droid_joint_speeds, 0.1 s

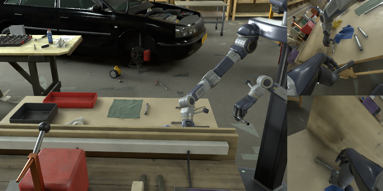R joints 8 51 -47 38 63 -53 -51, 630 -47 849, 0 0 -100, 53 85 0, 14, tips 17 26 107, 17 68 108, 6 43 74, -10 40 66, -21 39 59. L joints -32 -2 -13 124 -18 -89 26, 337 14 961, 0 -1 -100, -97 25 0, 10, tips 14 -33 124, 23 -58 126, 2 -59 124, -10 -43 56, -22 -41 51. Torso joints 673. Base. Camera 1506 891 1744, -48 -77 -43, -85 53 -1

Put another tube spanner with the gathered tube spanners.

[-0.04, -0.01, 0.03, -0.12, 0.05, 0.06, -0.11, 0.85, 0.000, 0.000, 0.000, 0.000, 0.000, 0.000, 0.000, 0.000, 0.000, 0.000, 0.000, 0.000, 0.000, 0.000, 0.000, 0.00, 0.00, 0.00, 0.00, 0.00, 0.00, 0.00, 1.00, 0.000, 0.000, 0.000, 0.000, 0.000, 0.000, 0.000, 0.000, 0.000, 0.000, 0.000, 0.000, 0.000, 0.000, 0.000, 0.000, 0.000, 0.000, 0.00]
